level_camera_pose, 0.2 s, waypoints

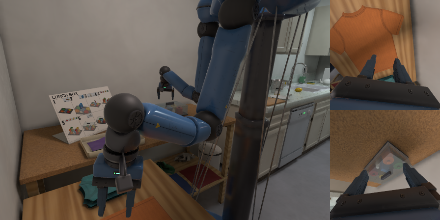R 14 324 1392, 5 90 43, -99 0 12, 93. L -102 332 339, -12 99 -1, -99 -12 -10, 47. Base. Camera 516, 1 29 96, 100 -2 0
R504581598505590543401500512093 L475583335488599499401488490047 B500500500

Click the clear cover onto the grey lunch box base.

R504581597505590543401500511093
